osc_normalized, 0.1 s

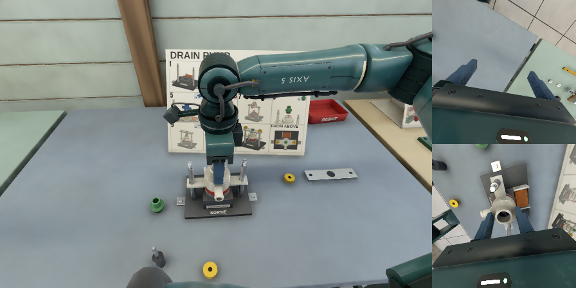R 405 -109 915, -1 1 -100, 98 -21 -1, 46. L 402 348 1014, 0 0 -100, 0 100 0, 110. Base. Head -16 42. Camera 110 -23 1264, 72 -20 -67, -27 -96 0

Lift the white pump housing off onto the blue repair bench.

[0.000, 0.000, 0.000, 0.000, 0.000, 0.000, 0.90, 0.000, 0.000, 0.000, 0.000, 0.000, 0.000, -1.00, 0.000, 0.000, 0.000, 0.000, 0.000]
